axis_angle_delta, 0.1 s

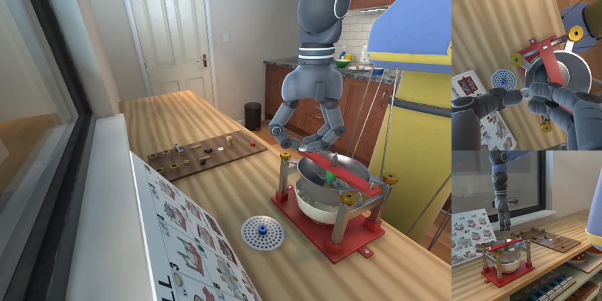R 668 -9 213, 0 -1 -100, -83 56 0, 8, tips 0 -18 158, 15 13 160, -15 12 160. Base. Camera 1030 261 455, -44 -75 -49, -84 54 -6

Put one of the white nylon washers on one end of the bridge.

position: -0.9 6.1 0.0; rotation: 0.24 -0.09 0.97 0.3; gripper: 0.0; thumb: 0.0 0.5 -0.2; index: 0.0 -0.4 -0.2; middle: 0.0 -0.4 -0.2
base: 0.0 0.0 0.0
